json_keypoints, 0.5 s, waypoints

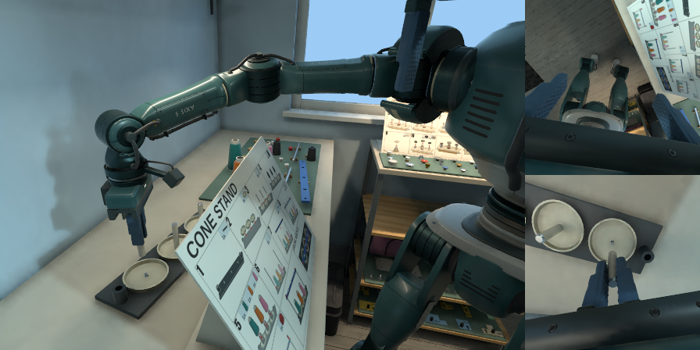R 578 -406 939, -1 -1 -100, 50 87 -1, 12. L 352 -9 1257, 0 0 -100, 0 -100 0, 110. Base. Camera 667 113 1295, -53 -73 -42, -82 58 3
{"right": {"points": [578.7, -404.7, 1058.5, 570.0, -420.0, 938.8, 585.8, -392.4, 938.3]}, "left": {"points": [352.3, -8.8, 1377.1, 352.2, -73.8, 1257.1, 352.2, 56.2, 1257.1]}, "base": [0.0, 0.0, 0.000]}

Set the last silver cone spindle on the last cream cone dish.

{"right": {"points": [578.5, -405.0, 1037.7, 572.4, -414.7, 917.8, 583.6, -398.1, 917.6]}, "left": {"points": [352.1, -8.7, 1377.2, 352.1, -73.8, 1257.2, 352.0, 56.2, 1257.1]}}
